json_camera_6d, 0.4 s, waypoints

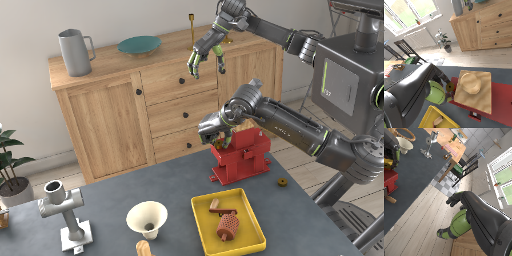R 54 -188 1250, 8 82 57, -93 26 -25, 73, tips 15 3 124, 24 90 125, 6 91 125, -10 40 66, -21 40 59. L 76 42 1074, 16 72 68, 85 25 -46, 11, tips 15 -28 125, 15 -66 126, 7 -43 74, -10 -40 66, -21 -39 59. Base. Camera 779, -8 -82 -56
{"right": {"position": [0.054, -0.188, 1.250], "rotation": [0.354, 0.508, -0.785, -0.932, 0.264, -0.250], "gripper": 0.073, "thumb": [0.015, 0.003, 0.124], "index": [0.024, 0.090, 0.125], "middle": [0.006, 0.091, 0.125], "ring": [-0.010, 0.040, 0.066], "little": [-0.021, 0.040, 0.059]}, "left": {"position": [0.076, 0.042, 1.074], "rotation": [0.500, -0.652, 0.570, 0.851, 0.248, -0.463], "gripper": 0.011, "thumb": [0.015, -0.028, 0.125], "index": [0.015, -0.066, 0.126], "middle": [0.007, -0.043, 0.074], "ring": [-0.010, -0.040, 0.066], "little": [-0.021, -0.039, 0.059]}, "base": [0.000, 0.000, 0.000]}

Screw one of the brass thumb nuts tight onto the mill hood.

{"right": {"position": [0.054, -0.188, 1.250], "rotation": [0.354, 0.507, -0.786, -0.932, 0.264, -0.249], "gripper": 0.073, "thumb": [0.015, 0.003, 0.125], "index": [0.024, 0.090, 0.125], "middle": [0.006, 0.090, 0.125], "ring": [-0.010, 0.040, 0.065], "little": [-0.021, 0.040, 0.060]}, "left": {"position": [0.077, 0.042, 1.074], "rotation": [0.501, -0.651, 0.570, 0.850, 0.248, -0.464], "gripper": 0.000, "thumb": [0.018, -0.057, 0.113], "index": [0.020, -0.037, 0.113], "middle": [0.007, -0.043, 0.069], "ring": [-0.010, -0.040, 0.061], "little": [-0.020, -0.040, 0.055]}, "base": [0.000, 0.000, 0.000]}
